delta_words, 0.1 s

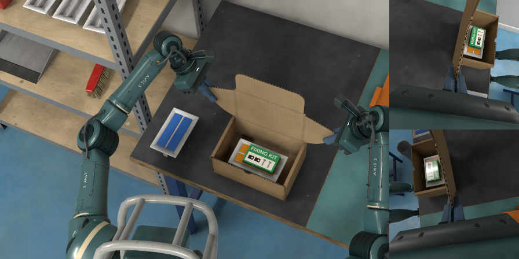R 203 1443 784, -51 83 24, 44 1 90, 2. L -93 1442 932, 50 83 -24, -44 0 -90, 2. Base. Camera 1599, -9 86 50, 100 10 0

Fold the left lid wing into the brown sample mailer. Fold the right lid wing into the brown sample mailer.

R left 1 near 2 cw 2 close 2 L near 2 ccw 3 close 2 B500500500
